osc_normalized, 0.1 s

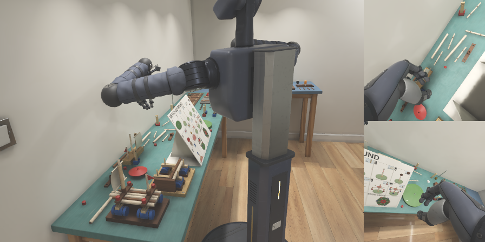R 450 -152 353, 0 0 -100, 90 43 0, 18, tips 14 30 125, 24 63 125, 7 63 125, -10 40 66, -21 39 60. L 476 286 269, -35 -19 -92, -80 -44 40, 18, tips 15 -30 124, 24 -63 125, 7 -63 125, -10 -40 66, -21 -39 60. Base. Camera -754 658 620, 86 -39 -33, -43 -90 -7

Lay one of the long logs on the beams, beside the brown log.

[0.000, 0.000, 0.000, 0.000, 0.000, 0.000, 0.62, 0.000, 0.000, 0.000, 0.000, 0.000, 0.000, 0.000, 0.000, 0.000, 0.000, 0.000, 0.000, 0.000, 0.000, 0.000, 0.000, 0.000, 0.000, 0.000, 0.000, 0.000, 0.62, 0.000, 0.000, 0.000, 0.000, 0.000, 0.000, 0.000, 0.000, 0.000, 0.000, 0.000, 0.000, 0.000, 0.000, 0.000, 0.001, 0.000, -0.055]
